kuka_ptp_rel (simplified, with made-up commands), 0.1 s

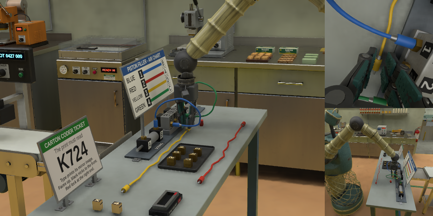R joints 134 -6 15 92 -10 -42 104, 792 -35 41, 0 0 -100, 99 14 0, 20. Torso joints 538. Camera -44 1609 617, 48 -84 -27, -87 -49 -3

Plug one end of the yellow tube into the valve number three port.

PTP_REL {A1 -0.49, A2 -0.16, A3 -0.15, A4 -0.04, A5 0.05, A6 0.48, A7 -0.02}
